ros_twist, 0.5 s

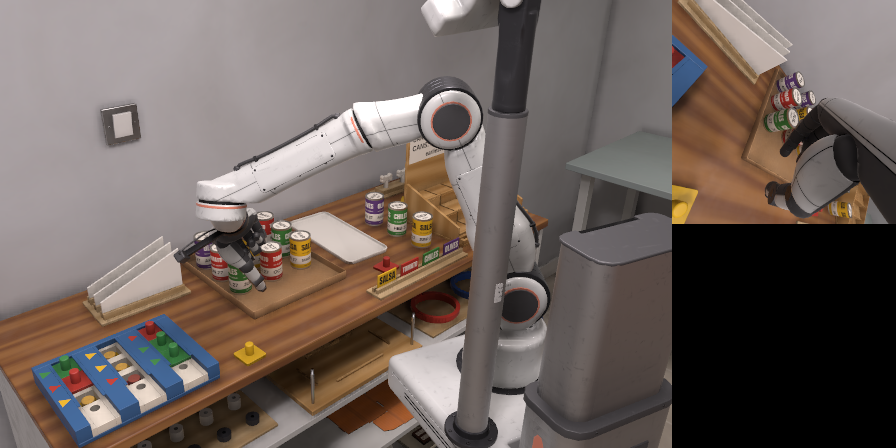R 426 382 127, 0 -43 -90, 100 5 -3, 27, tips 21 33 176, 21 100 178, 9 62 104, -14 57 92, -30 55 85. Base. Camera -713 709 820, 82 -38 -44, -42 -91 0

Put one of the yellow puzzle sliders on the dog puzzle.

twist: {linear: {x: 0.154, y: -0.263, z: 0.067}, angular: {x: -0.03, y: -0.06, z: -0.10}}
gripper: {position: 0.027}
thumb: {thumb_x: 0.000, thumb_y: 0.000, thumb_z: 0.000}
index: {index_x: 0.000, index_y: 0.000, index_z: 0.000}
middle: {middle_x: 0.000, middle_y: 0.000, middle_z: 0.000}
ring: {ring_x: 0.000, ring_y: 0.000, ring_z: 0.000}
little: {little_x: 0.000, little_y: 0.000, little_z: 0.000}
cmd_vel: {linear: {x: 0.000, y: 0.000}, angular: {z: 0.000}}
